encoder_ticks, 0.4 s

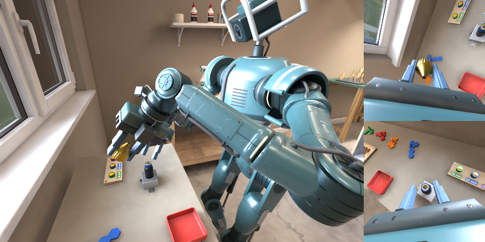R joints 28 14 -40 119 -155 84 13, 461 6 132, 52 45 -72, 65 -76 0, 44. L joints 76 53 -60 113 -116 81 150, 540 205 284, 61 -17 -77, -79 -14 -60, 38. Torso joints 461. Base. Camera 501 592 526, -26 -88 -41, -96 29 -1
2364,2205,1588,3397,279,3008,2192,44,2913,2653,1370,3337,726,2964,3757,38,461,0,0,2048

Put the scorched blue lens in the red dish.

2356,2205,1580,3378,270,2982,2187,44,2914,2652,1369,3337,726,2965,3757,0,462,0,0,2048
